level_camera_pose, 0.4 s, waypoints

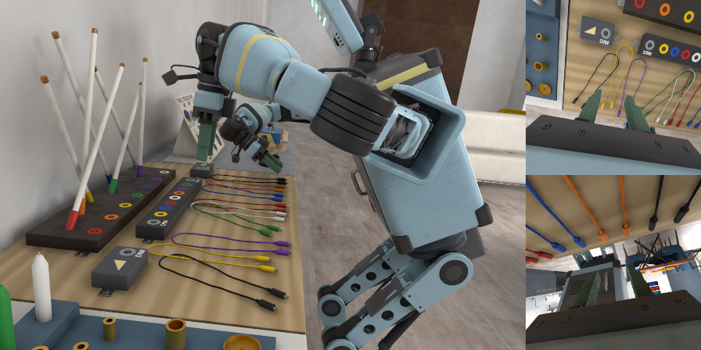R 82 335 1290, 81 57 -13, 15 0 99, 48. L -100 177 758, -9 100 0, 7 1 100, 42. Base. Camera 421, 2 27 96, 100 -9 0
R521584572581557487515500599048 L475544439491600500507501600042 B500500500

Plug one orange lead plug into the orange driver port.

R521586572581557488515500599048
